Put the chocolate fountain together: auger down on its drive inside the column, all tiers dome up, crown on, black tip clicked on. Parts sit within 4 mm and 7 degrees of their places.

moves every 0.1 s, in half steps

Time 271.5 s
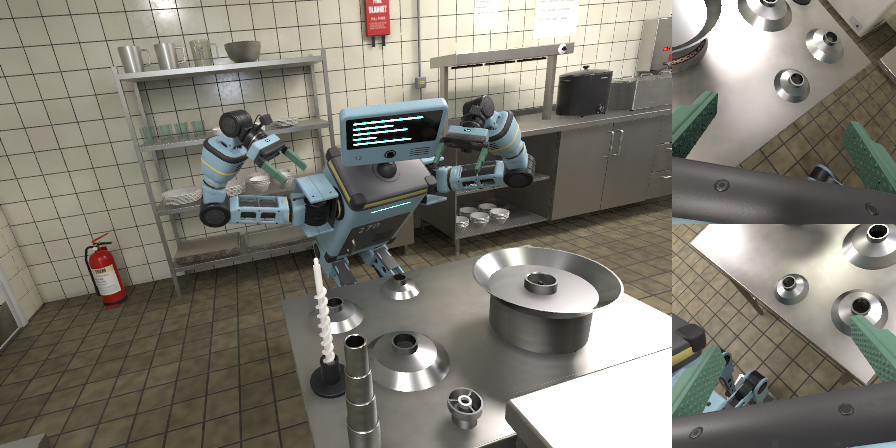C521 R467557507570568477463506407110e393585538 L579567516451565442417487555110e652588573

hold
R500496500 L500496500
R499488502e500490497 L499488502e499490502
R498478503e499482494 L498476503e496478505
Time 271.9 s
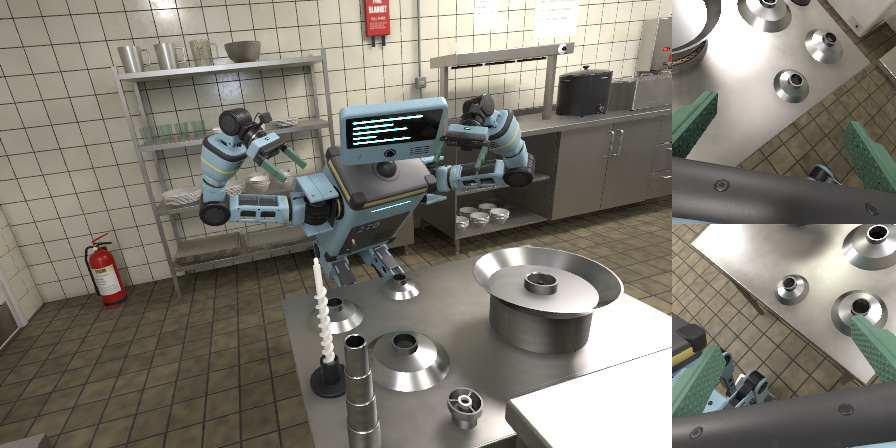C521 R467555507570568477463506407110e393584539 L579565517451565442417487555110e652587573

R498468503e499472494 L498466503e496468509
R500460503e498460503 L500460503e494462508
R502452501498500499500e496448512 L502452501498500499500e492456507
R500450500e496446512 L500450500e492454507
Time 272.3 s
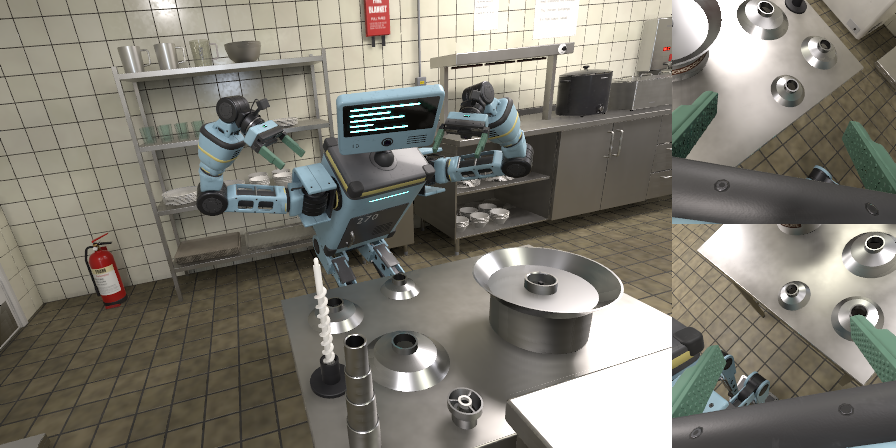C521 R467545508570567476463506407110e392575540 L579555517452565442417488555110e651578574

R500456500e496452505 L500454500e494456508
R500456500e498454503 L500458500e496458509
R500460500e498458503 L500460500e496460509
R500464500e498460503 L500464500e497462508
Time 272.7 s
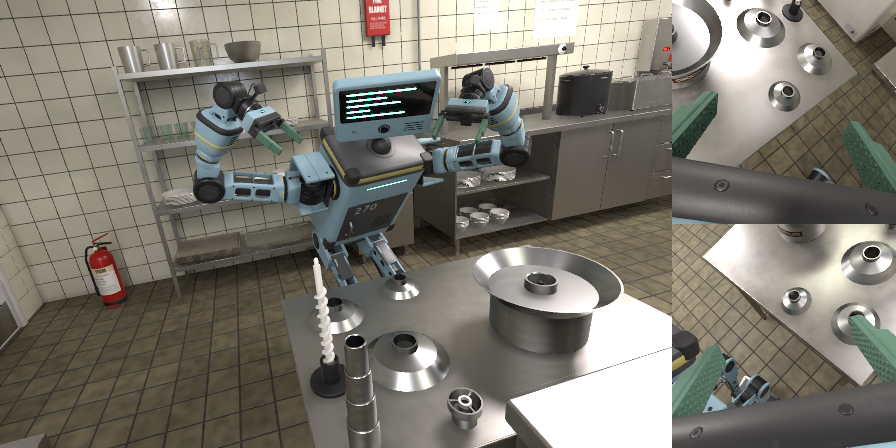C521 R466536508570567476463506407110e392565541 L579546517452565442417488555110e649569576

R501462498e496458505 L498462499e495462506
R501458498e498454506 L501458498e495458506
R500458500e497454508 L500460500e495460506
R500458500e497454508 L500460500e495460506
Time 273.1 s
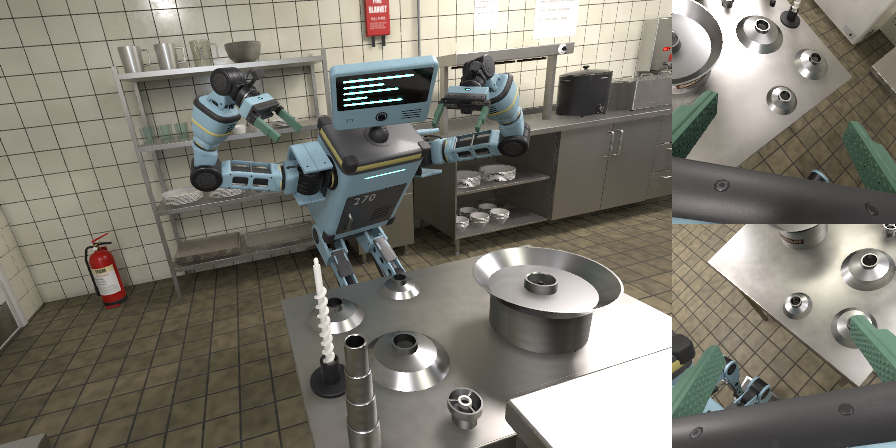C521 R467528508570567476463506407110e391556542 L579537517452565442417489555110e648561578

R498456499e498454506 L500456500e495456506
R498460499e498456506 L500460500e495460506
R500460500e498456506 L500460500e496460505
R503460500e499456504 L500458500e496458505
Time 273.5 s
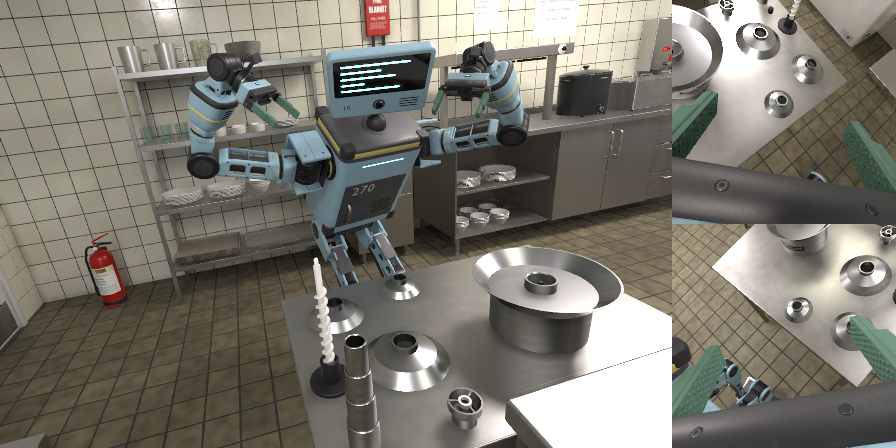C521 R466518508570567476463506407110e391546544 L579528517452565441417489555110e647552579

R501462498e499460504 L501462498e496462505
R500464500e498460506 L501464498e496464505
R500460500e498456506 L500460500e496462505
R500458500e498452506 L500456500e496458505
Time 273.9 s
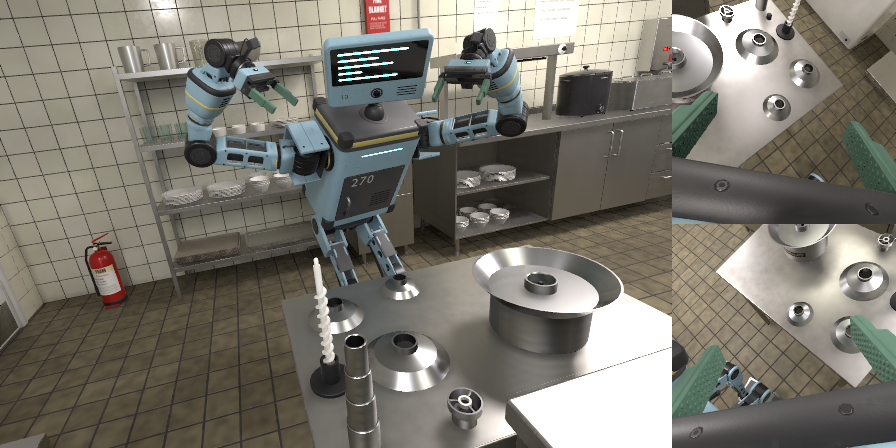C521 R467510507570567476463506407110e390537545 L579520517452565441417489555110e646543580

R501454498e500450507 L500456500e496456505
R501458498e499454504 L501460498502500501500e496460505
R501466498e498462499 L501466498e498464506
R500474497500500500500e498474493 L501474498e501468508
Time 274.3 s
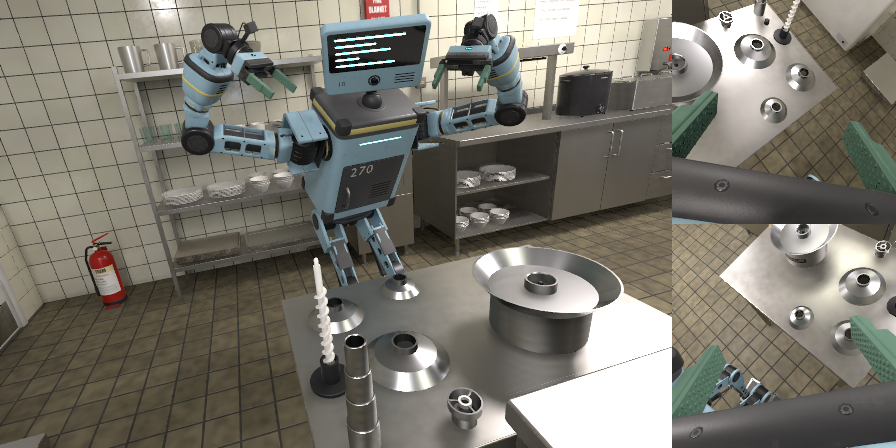C521 R467502507570567476463506407110e390527546 L579512517451565442418488555110e646534581

R500484497502500501500e500480493 L501486498e501480506
Re501492496
hold
R500498500
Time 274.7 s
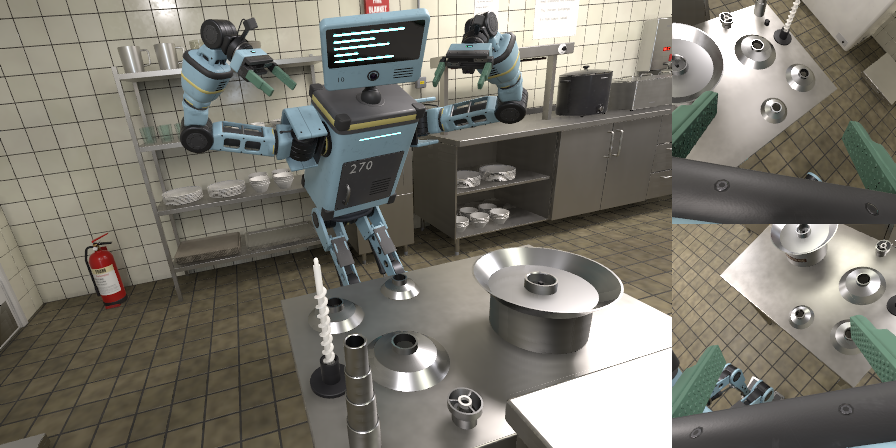C521 R467501507570568477463506407110e390525545 L579511516451565442418488555110e646532582

hold
hold
hold
B502498500
B506493499
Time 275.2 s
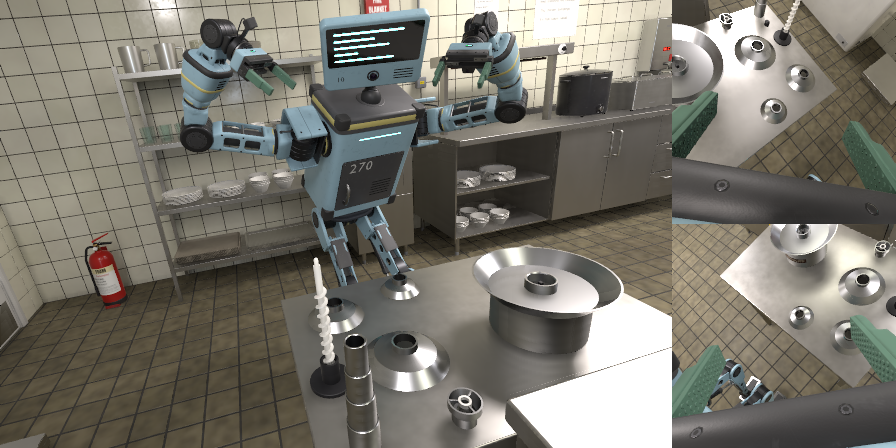C521 R467500506570568477463506407110e390525545 L579510516451565442418488555110e646532581

B512487498
B517481498
B521477497
B524473496
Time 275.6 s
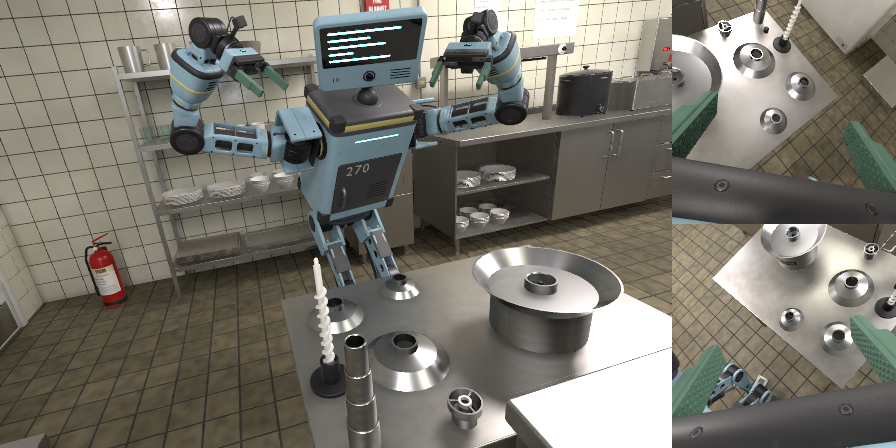C521 R462500496569568476462506408110e386525536 L574510505451565442418488556110e642532571

B527469496
B530466496
L498500496 B532464496
B532463495
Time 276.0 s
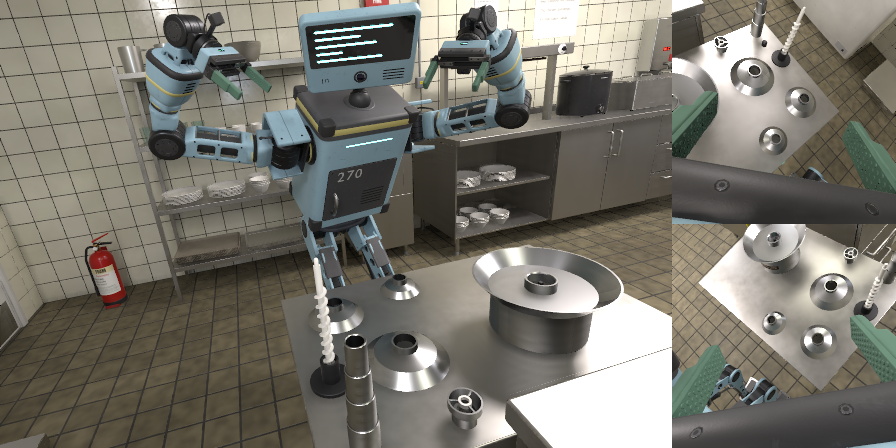C521 R453501478569568475461506408110e378525521 L565510485450565443419488557110e634532552

B532463495
B532464495
B531466496
B528469496
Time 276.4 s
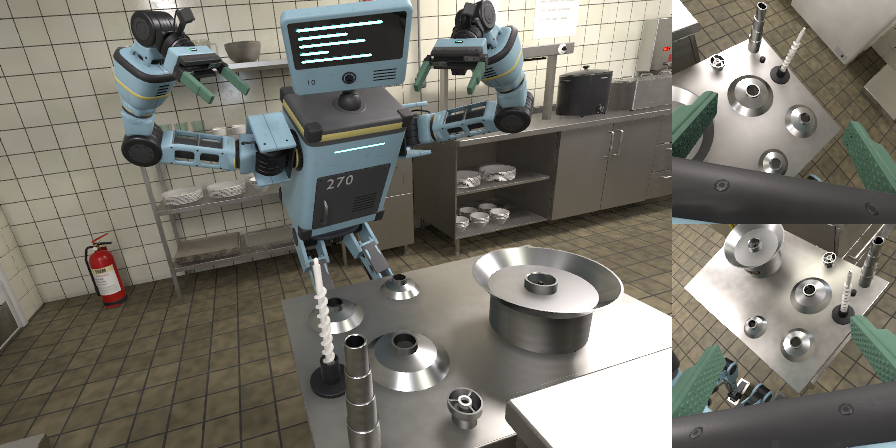C521 R443501460569568474460506409110e369525503 L556510466450565444419488558110e626532531

B525472496
B522475497
B518479498
B514485498
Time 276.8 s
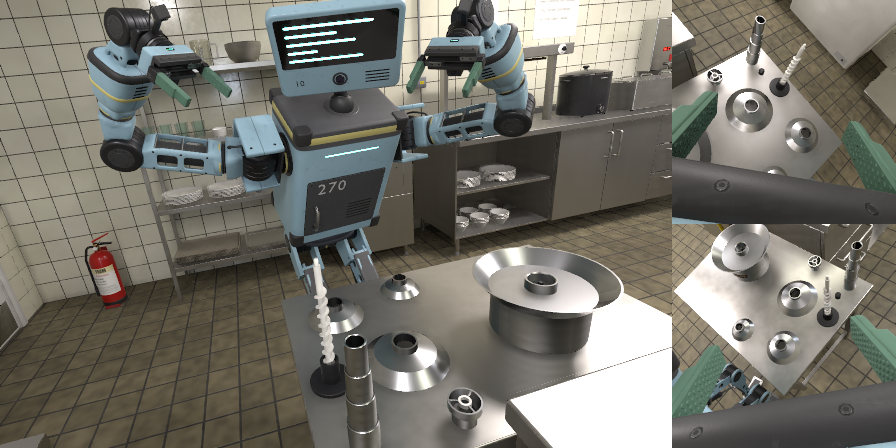C521 R437501448569568474459507409110e362525491 L550510453449565444420488559110e620532516

B509491498
B504496499
hold
hold
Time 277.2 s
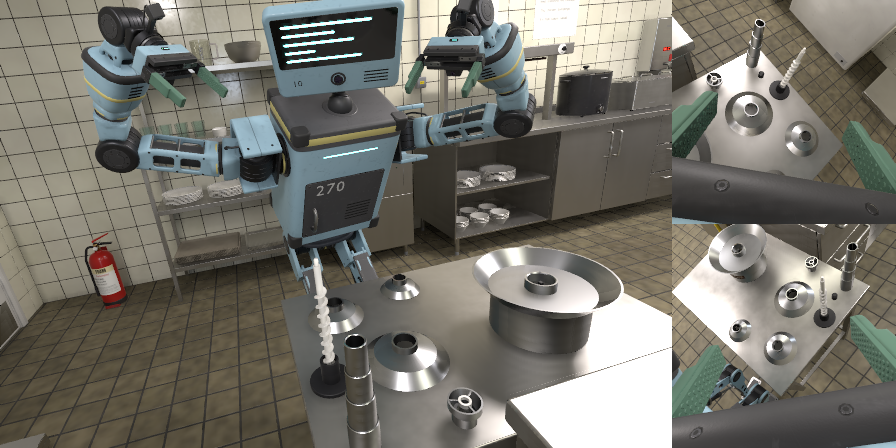C521 R436500446569568474459506409110e361525488 L549510451449565444420488559110e618532513

hold
hold
hold
R501502496
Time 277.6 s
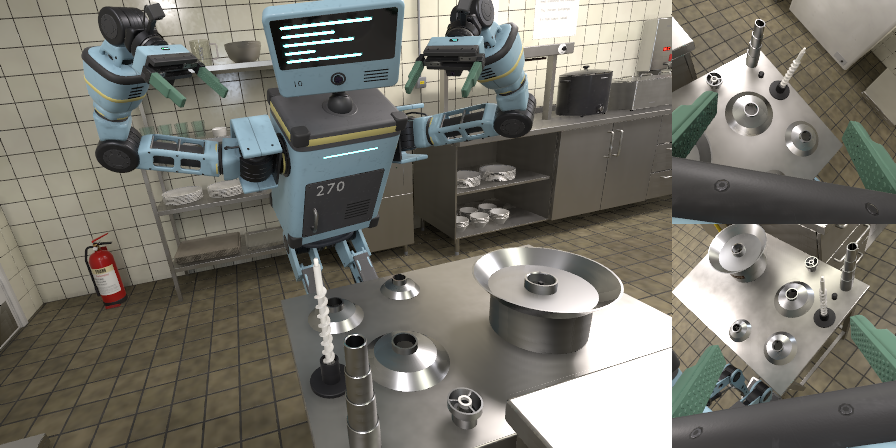C521 R436500446569568473459506409110e361525488 L549510451449565444420488559110e618532513

R498506483500502497500
R498516463502504494500
R498526443503504492500e503526472
R502536424502504491500e505538464
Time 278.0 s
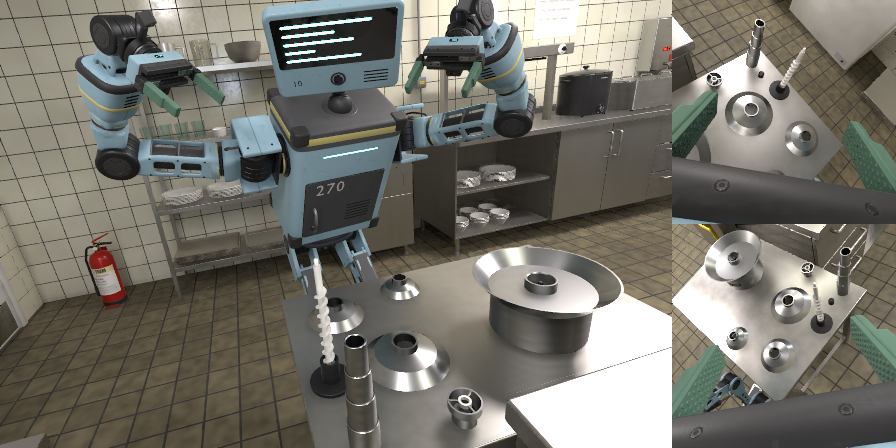C521 R436505437571565473457509410110e361529484 L549510451449565444420488559110e618532513

R509548412503506490500e510548450
R519560402504506491500e516552442
R529570394502506494500e525552436
R543580392502504497500e532556431
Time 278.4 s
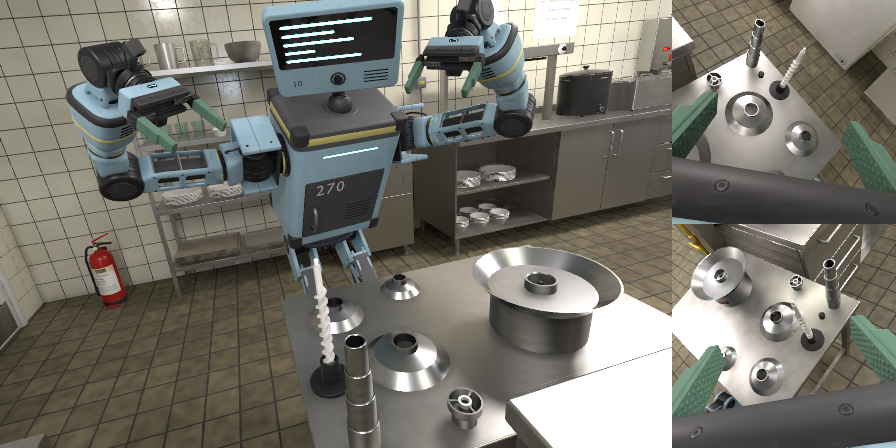C521 R441518416574561471454514412110e365539472 L549510451449565444420488559110e618532513

R560586397e540552430 Le502498501
R574590405498500503500e547548430
R583592417495498506500e553544433
R587586431494496508500e553536440
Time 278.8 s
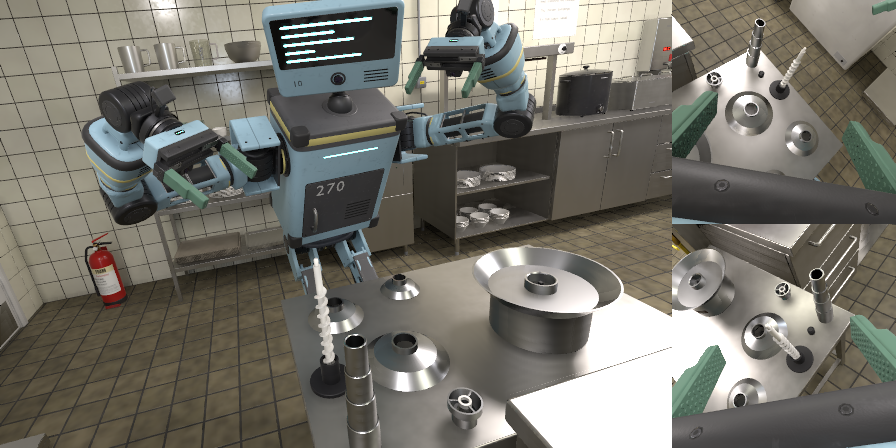C521 R457537397572563472455512411110e375550457 L549510451449565444420488559110e618532513

R589576445494494508500e553526447
R585566457493494510500e549520454
R576554469493494510500e546516462
R560544480491496508500e536512472
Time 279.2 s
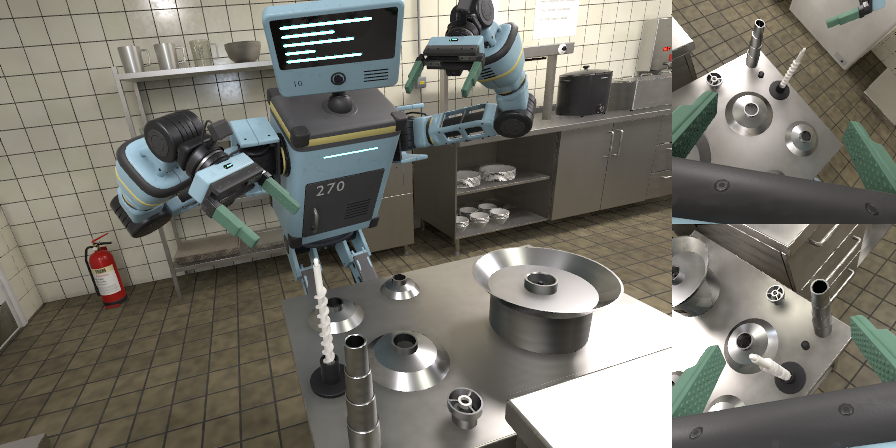C521 R475550388569567472459505409110e387555447 L549510451449565444420488559110e618532513

R542530487494496505500e527512480
R525516494e517504488
R510506497499500502500
hold
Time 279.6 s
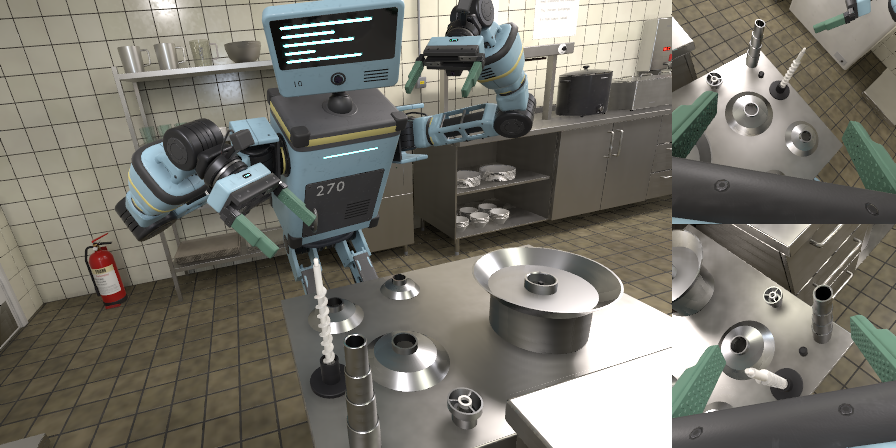C521 R479554387568567472460502408110e391556444 L549510451449565444420488559110e618532513

hold
R508512489500500500495 L514510508500498500500
R516528475500500500484 L528524519500496497500
R531548458 L550538530499494494500
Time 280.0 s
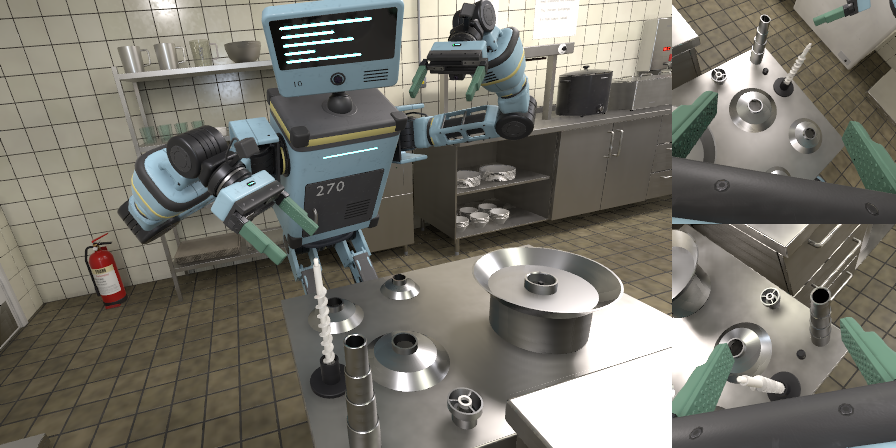C521 R482557383568567471460502408094e392558443 L553514454451566443419489557110e621534515

R538560446498500499488 L563548540499494494500
R545568441497498500500 L569558545499492494500
R544568438497498500489 L571562546500492493500
R543568440 L569564545500492493500
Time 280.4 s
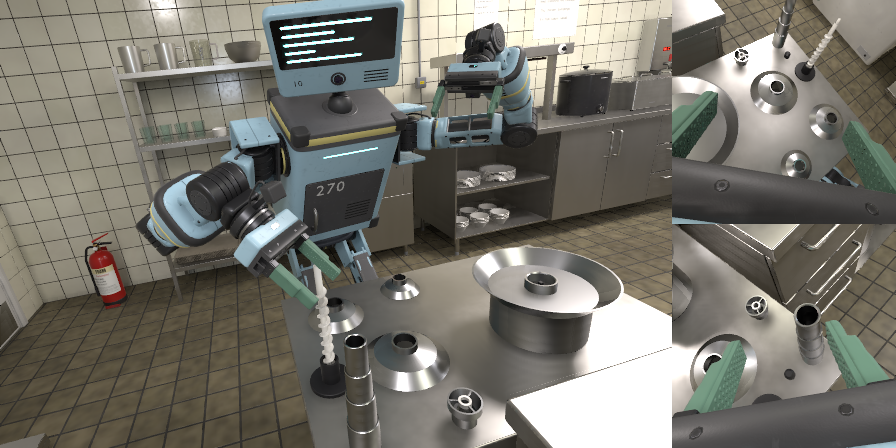C521 R491571370569567472461501408071e403564438 L568526463457567440415493553110e630543531

R541566443497500500495 L568568543500490493500
R532554454 L564572541502490491500
R522536467 L560574540500492493500
R510516483 L555576537500492493500e514520611
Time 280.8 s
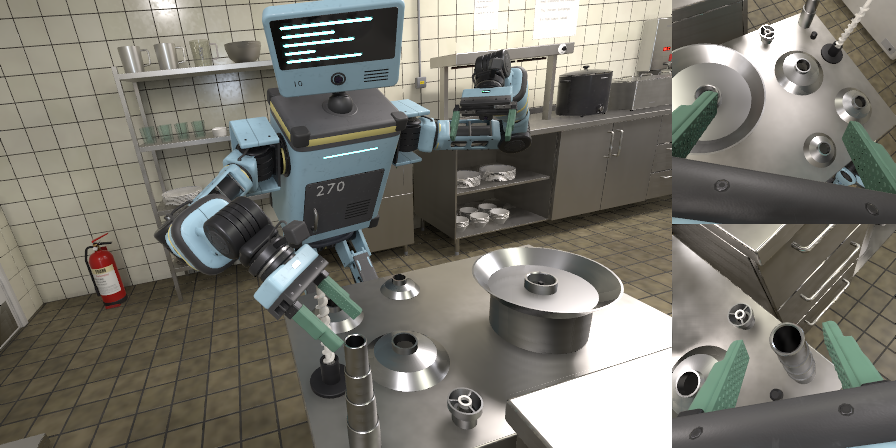C521 R498582362569567471461500408066e413567435 L581542472464569437412497547110e636552552

R504504495 L549574532500492493500e507506608
L536560525501494496500
L525544516501496496500
L512524507
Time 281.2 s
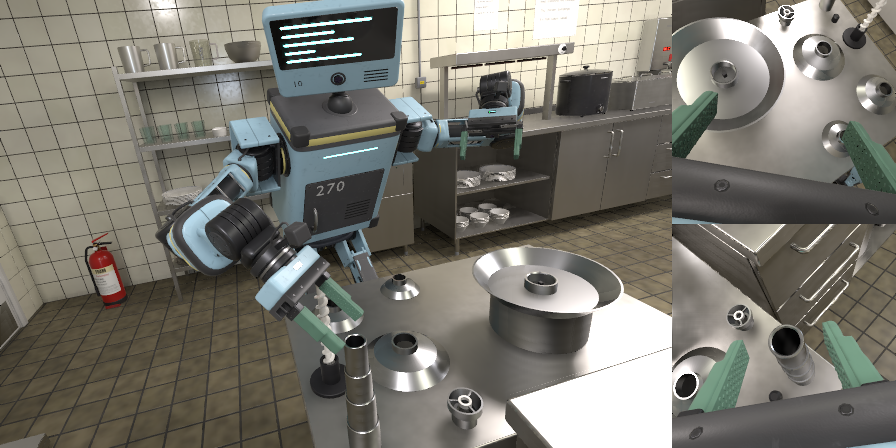C521 R498581362569567471461500408066e414568435 L588553477469570436410500543110e636552571

hold
hold
L500500500
R500502500500500500496
R504514498
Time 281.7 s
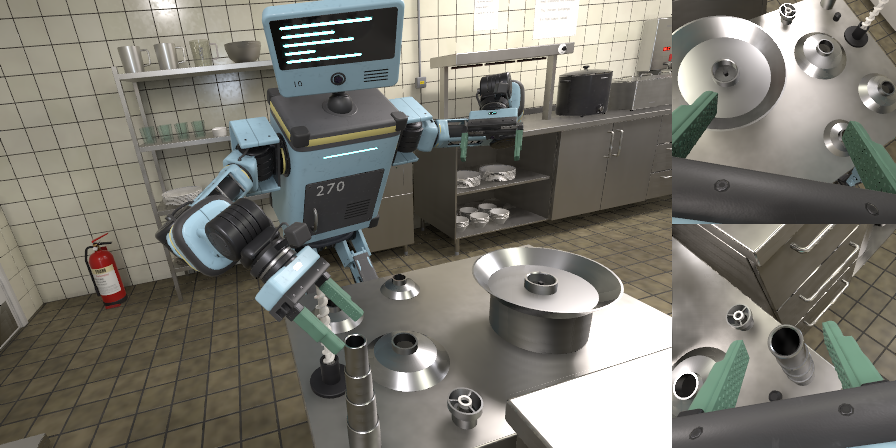C521 R498582362569567471461500408065e414568435 L588554477470571436410500543110e636552572

R511528496500500500489
R518540493
R520546493501502498496
R519544494
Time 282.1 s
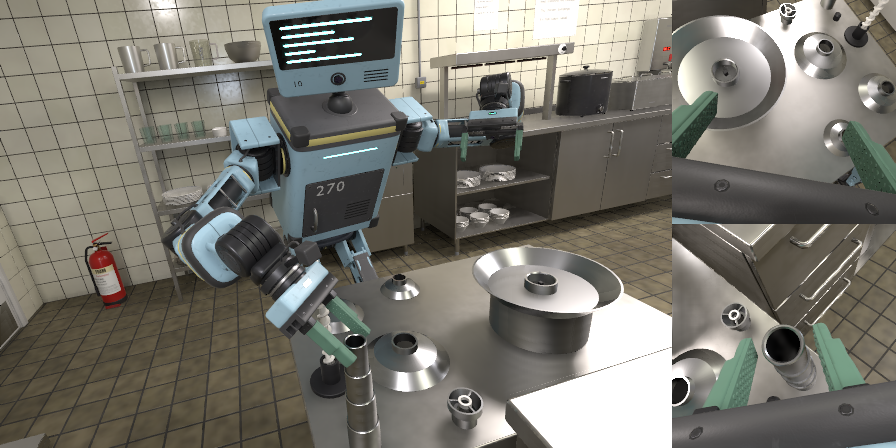C521 R501589360569567471461500408050e417571435 L588554477470571436410500543110e636552572

R513534492
R508516496
R503506500
hold
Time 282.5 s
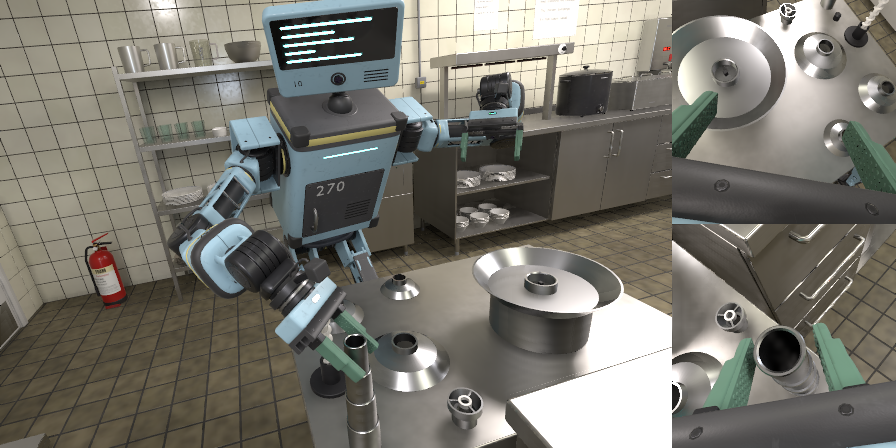C521 R503594359569566471460501408050e419572435 L588554477470571436410500543110e636552572

R500500500500500500460
R500500500500500500460
R500500500500500500460
R500500500500500500490
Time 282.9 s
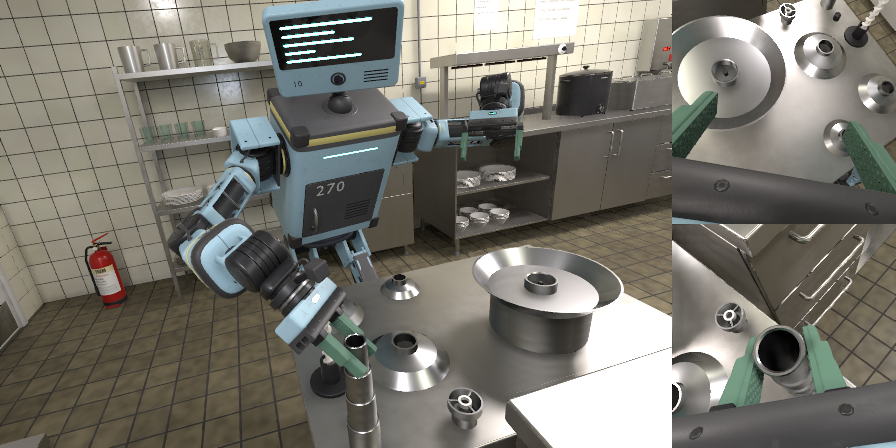C521 R503594359569566470460500408034e419572435 L588554477470571436410500543110e636552572

R500500500500500500490
R500500500500500500490
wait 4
R500478500500498500500
R505454504
R525428514498496499500
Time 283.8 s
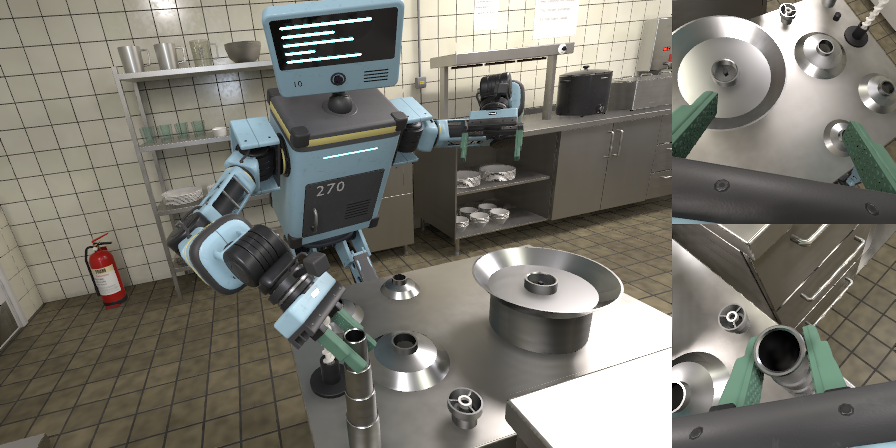C521 R503592359569567471461501408034e419571435 L588554477470571436410500543110e636552572

R547420530
R571428546500496500500
R583444555500494500500
R588452559500494497500
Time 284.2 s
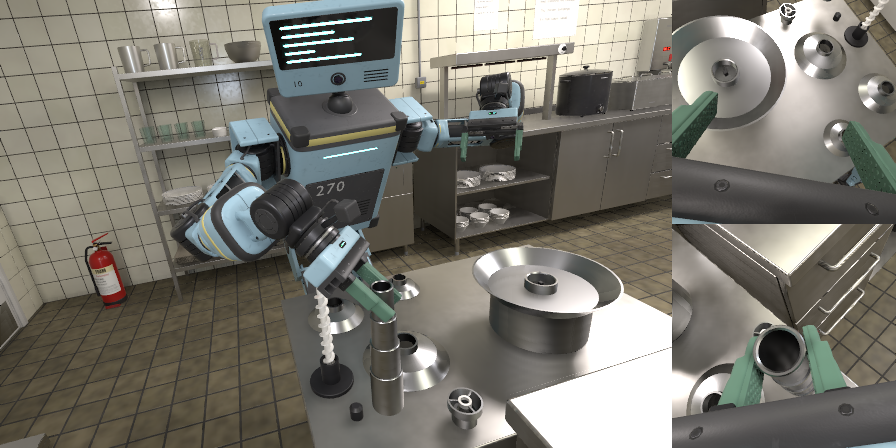C521 R517576369569567474464500407034e425566432 L588554477470571436410500543110e636552572

R588452556500494497500
R587452558
R588452559500496500500
R588452559498494499500
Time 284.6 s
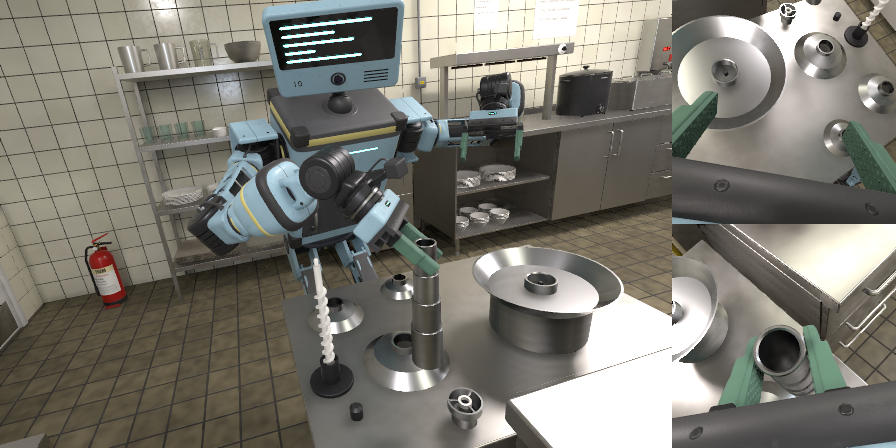C521 R535566381571567476467501406034e436562430 L588554477470571436410500543110e636552572

R589452557498494499500
R589454557500496500500
R590456560500496500500
R590462560498494499500
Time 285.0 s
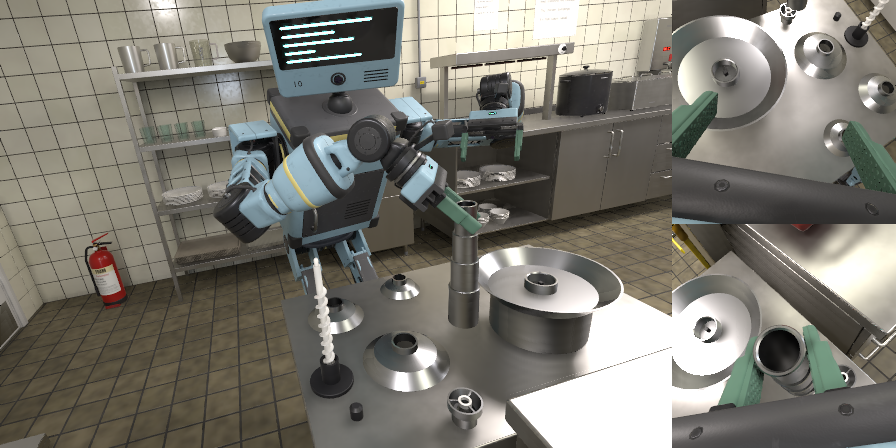C521 R554557394571567479471500404034e451556430 L588554477470571436410500543110e636552572

R591470561
R591478561500496500500
R595486564500494500500
R595492564500494500500
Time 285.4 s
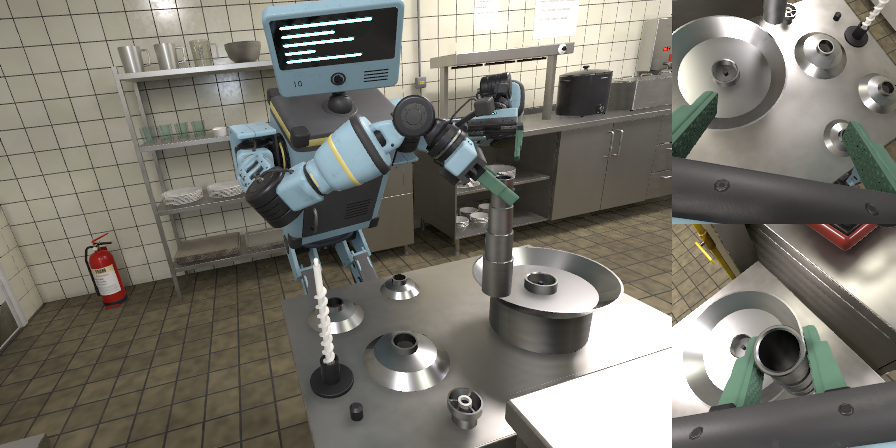C521 R574552408572566481475500403034e467550433 L588554477470571436410500543110e636552572

R595496564500496500500
R595498564500496500500
R595500564498496499500
R590504563498496499500
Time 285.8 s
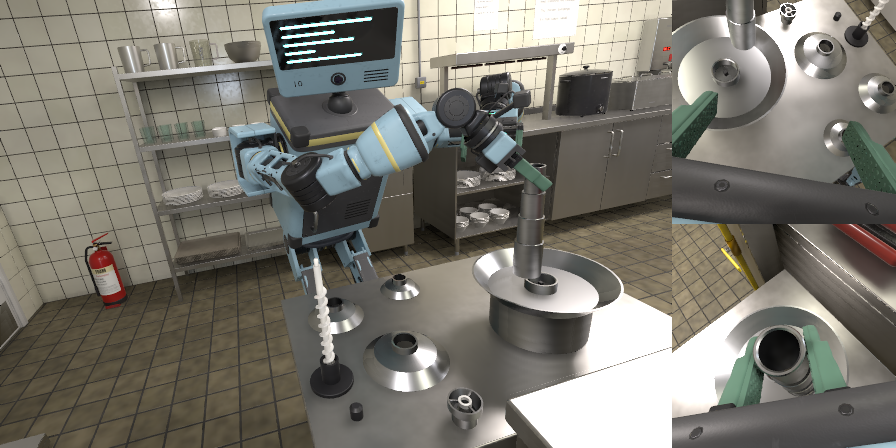C521 R595552422573566484478500402034e485546442 L588554477470571436410500543110e636552572

R582512557500496500500
R551526536
R519538514500498500500
R500530500
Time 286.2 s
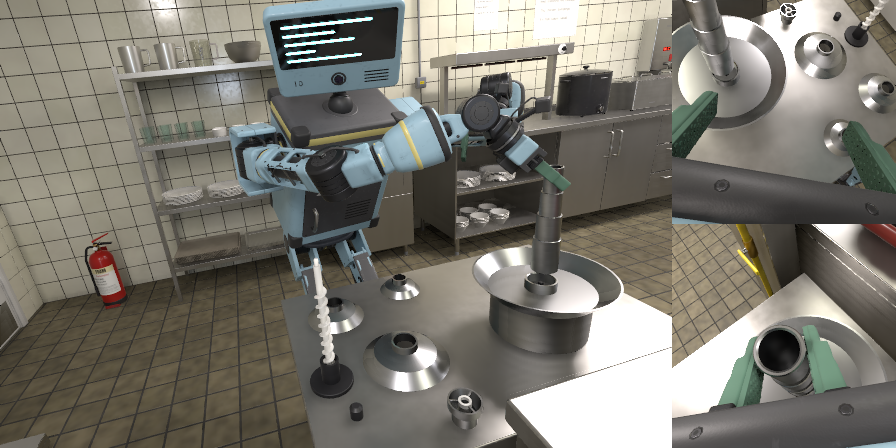C521 R607558430573566485480500402034e494546449 L588554477470571436410500543110e636552572

R497510498
hold
hold
R494504501
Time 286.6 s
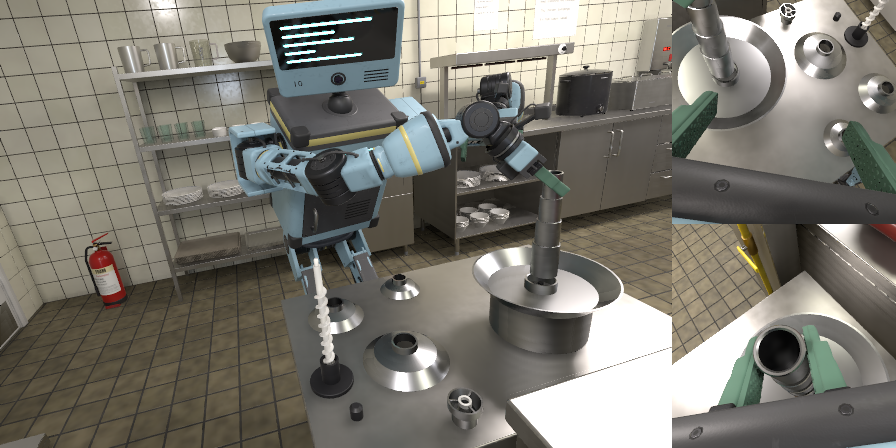C521 R607559430573566486480500402034e494547449 L588554477470571436410500543110e636552572

R491512498
R491518498
R496520499
R499522502
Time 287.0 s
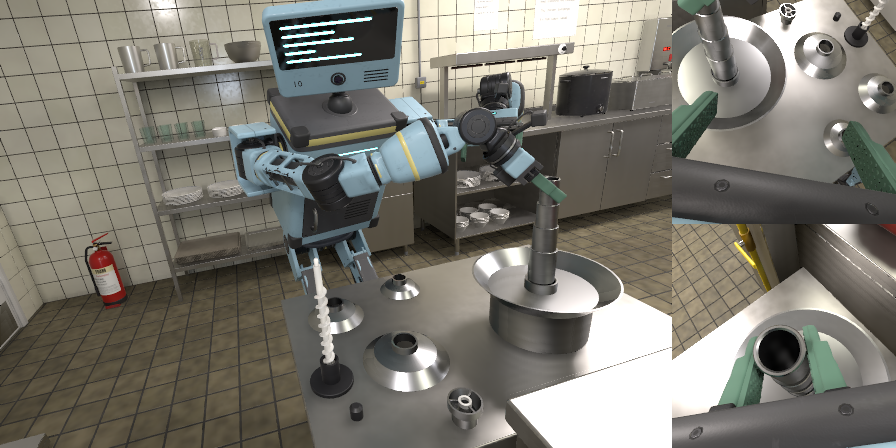C521 R605563429573566485480500402034e492550448 L588554477470571436410500543110e636552572

R502522501
R500522500
R499520502
R499512502
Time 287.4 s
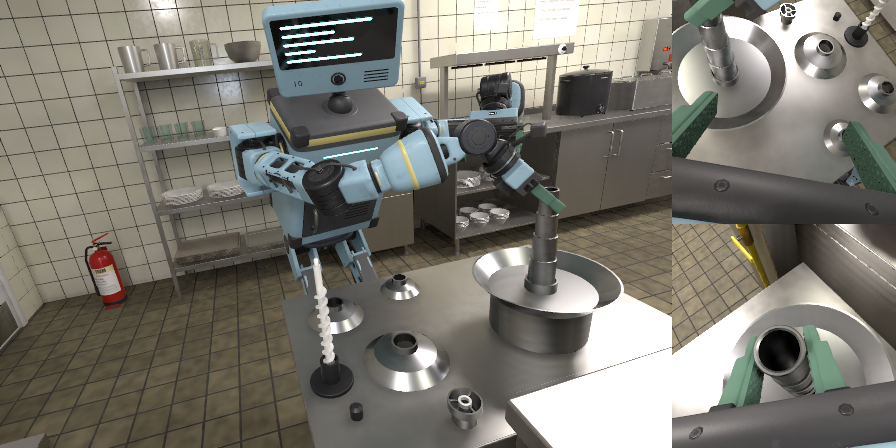C521 R605567429573566485480500402034e491553447 L588554477470571436410500543110e636552572

hold
hold
hold
R498504499502500501522
hold
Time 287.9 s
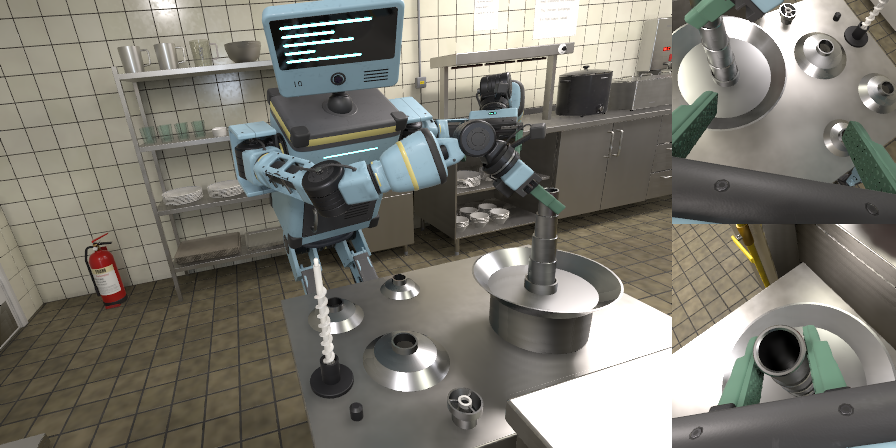C521 R605568430574566485480500402034e491553447 L588554477470571436410500543110e636552572

hold
hold
hold
hold
R490496503
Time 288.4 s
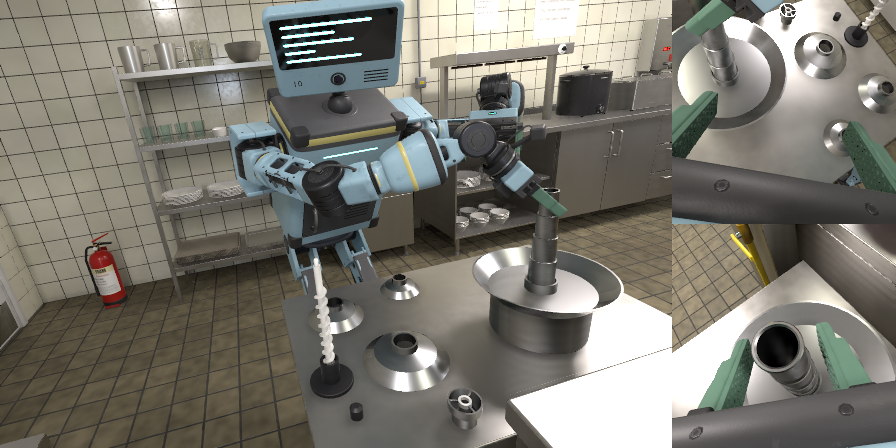C521 R605569430573567486480501402056e491553447 L588554477470571436410500543110e636552572

R472494507
R444492508500502500500
R420490510
R405490496500506500500
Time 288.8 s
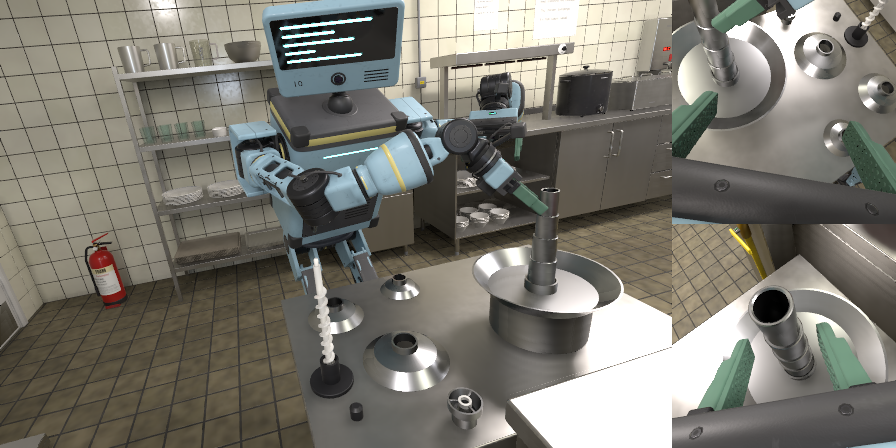C521 R597567431573567485480500402056e481556441 L588554477470571436410500543110e636552572

R399494474500512500500
R401498455502516501500 L492502494
R404500445502516501500 L476504482499502502500
R405500441502518501500 L452508467499506502494
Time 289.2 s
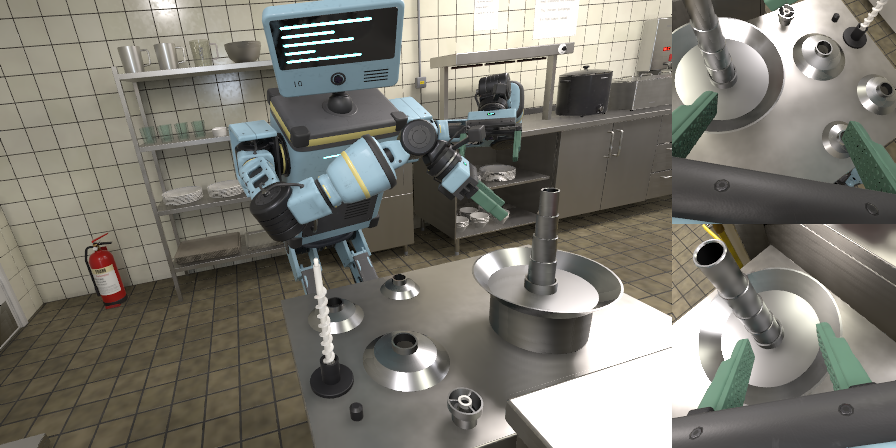C521 R573566423571566477470500405056e463559433 L586554475469570436410500544110e636553569

R403502439502518501500 L432510451499508502500
R403500439502518501500 L419510441499510502495
R403500442502518501500 L413510439498512503500
R405502443502518501500 L411512438498512503495
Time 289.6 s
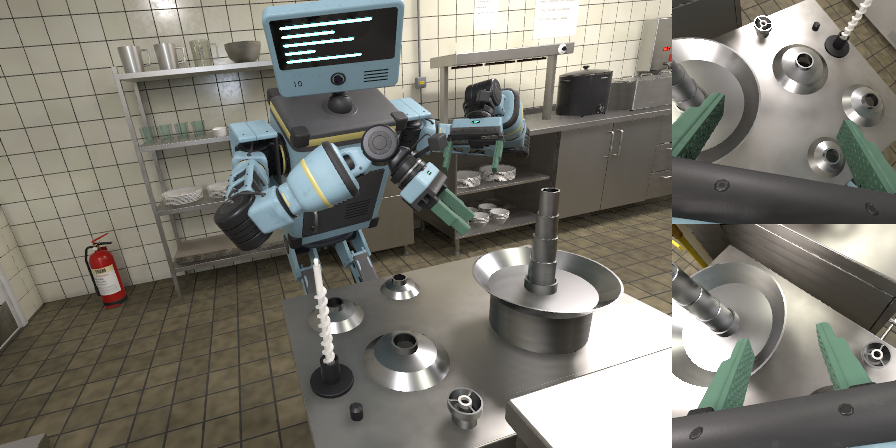C521 R553566410567567469457501410056e446561430 L570556464463569438414499551099e634560546

R403502442502518501500 L410512440499510502500
R403500442500520503500 L411512438497510500496
R403500442500520503500 L410512437496512502500
R405502443502518501500 L411510438498512503495
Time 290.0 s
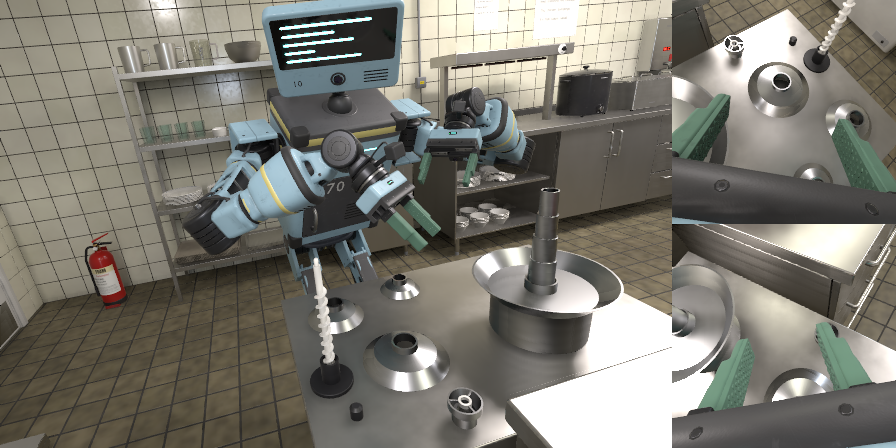C521 R532566398561568460444501417056e430562430 L550559450457568441418500558090e625563524

R405502443502518501500 L410510440498510503500
R403504447502518501500 L410512440498510503496
R399510451502520501500 L411512438498512503500
R398520456499520502500 L411512438498512503495
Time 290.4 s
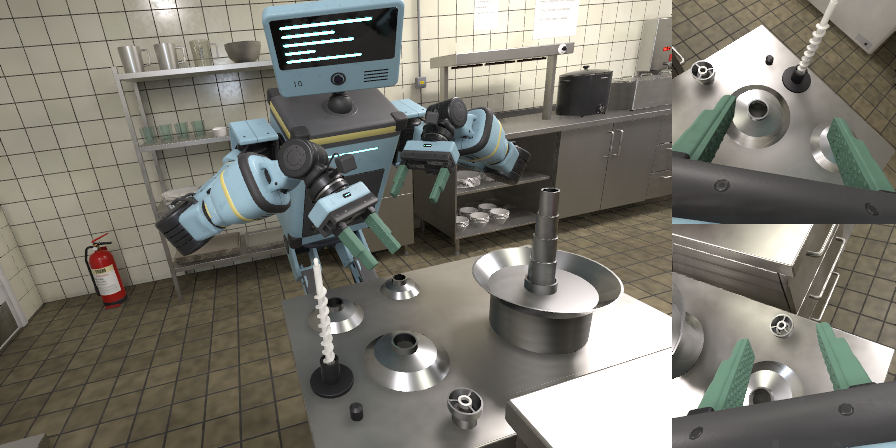C521 R511567386555569453434502425056e415562433 L531562437451567444424499565081e611565507

R399526461499520502500 L411512438496510502500
R397534470502520501500 L410512440497510500496
R398540479502520501500e427496537 L410510440498512503500
R401548485500520503500 L411510438498512503495
